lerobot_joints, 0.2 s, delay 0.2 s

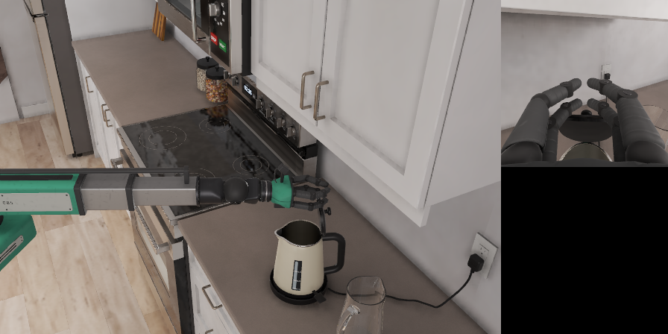R joints 70 112 153 35 -6 55, 394 -928 356, 39 -92 -8, -92 -39 0, 7, tips 19 -12 147, 18 12 147, -18 12 147, -18 -12 147. Torso joints 962. Camera -782 -1105 1230, 79 26 -56, 32 -95 0
{"j1.pos": 70.5, "j2.pos": 111.9, "j3.pos": 152.7, "j4.pos": 35.4, "j5.pos": -5.7, "j6.pos": 54.5, "grip.pos": 6, "thumb_x.pos": 18.6, "thumb_y.pos": -11.5, "thumb_z.pos": 146.6, "index_x.pos": 18.4, "index_y.pos": 12.0, "index_z.pos": 146.8, "middle_x.pos": -18.4, "middle_y.pos": 11.6, "middle_z.pos": 146.6, "ring_x.pos": -18.4, "ring_y.pos": -11.9, "ring_z.pos": 146.9, "t1.pos": 961.7}

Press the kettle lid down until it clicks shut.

{"j1.pos": 70.5, "j2.pos": 126.7, "j3.pos": 167.1, "j4.pos": 29.7, "j5.pos": -6.7, "j6.pos": 60.0, "grip.pos": 6, "thumb_x.pos": 18.6, "thumb_y.pos": -12.3, "thumb_z.pos": 147.3, "index_x.pos": 18.4, "index_y.pos": 11.6, "index_z.pos": 146.7, "middle_x.pos": -18.4, "middle_y.pos": 11.2, "middle_z.pos": 146.4, "ring_x.pos": -18.4, "ring_y.pos": -12.2, "ring_z.pos": 146.8, "t1.pos": 961.7}
